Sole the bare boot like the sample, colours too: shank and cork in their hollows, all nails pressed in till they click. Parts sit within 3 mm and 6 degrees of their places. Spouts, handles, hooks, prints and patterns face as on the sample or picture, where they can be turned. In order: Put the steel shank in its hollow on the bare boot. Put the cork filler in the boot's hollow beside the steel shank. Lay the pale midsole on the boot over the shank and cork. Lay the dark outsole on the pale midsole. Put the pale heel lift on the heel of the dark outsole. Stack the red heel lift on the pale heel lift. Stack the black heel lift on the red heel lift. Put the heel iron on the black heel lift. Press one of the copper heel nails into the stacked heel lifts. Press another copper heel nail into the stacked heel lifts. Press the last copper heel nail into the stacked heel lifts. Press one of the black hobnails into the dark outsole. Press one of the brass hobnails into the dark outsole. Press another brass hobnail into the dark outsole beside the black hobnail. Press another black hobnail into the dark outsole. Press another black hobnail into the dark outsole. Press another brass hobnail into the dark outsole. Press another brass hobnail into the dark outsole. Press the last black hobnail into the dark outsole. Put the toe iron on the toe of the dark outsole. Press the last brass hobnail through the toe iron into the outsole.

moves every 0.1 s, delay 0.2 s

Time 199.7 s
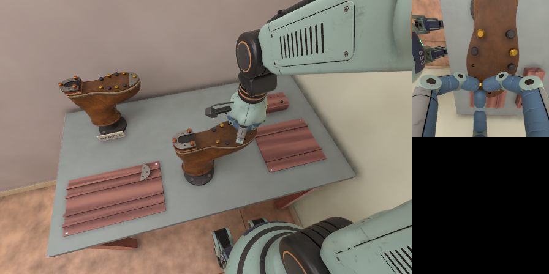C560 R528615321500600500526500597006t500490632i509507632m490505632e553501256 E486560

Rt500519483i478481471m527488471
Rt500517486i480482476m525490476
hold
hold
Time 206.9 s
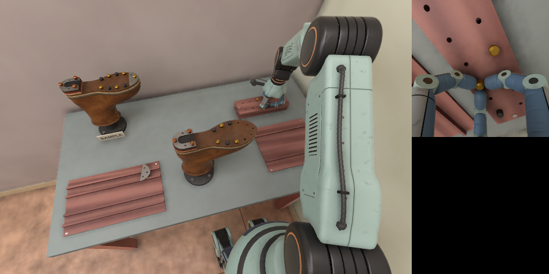C560 R576675396500600500572500570012t500486632i512507633m487507633e564555331 E486560

Rt500509493i487492489m513492489
Rt500518484i477486475m524486475
Rt500524477i471484463m529483463
Ri472484465
hold
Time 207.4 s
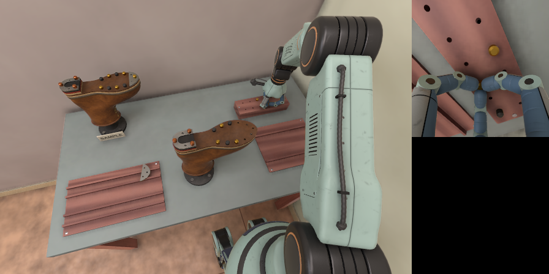C560 R576675396500600500572500570007t500489632i509506632m490506632e564555330 E486560

hold
R500494500t500523478i473482465
R500486499
R497478495500498500500
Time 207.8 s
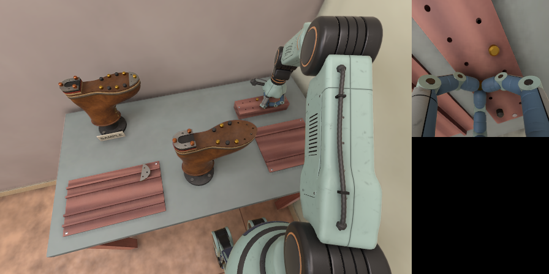C560 R576675396500600500572500570006t500489631i508506631m489505632e564555331 E486560

R493473490499496500500
R486468483499494500500
R481466476500493500500
R479465472500493500500
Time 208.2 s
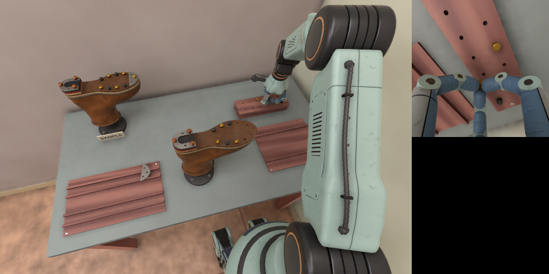C560 R574666393500600500570500572006t500489632i508506632m489505632e563548327 E486560

R477465471499492500500
R476466470499492500500
R476468469499493500500
R476468468499493501500
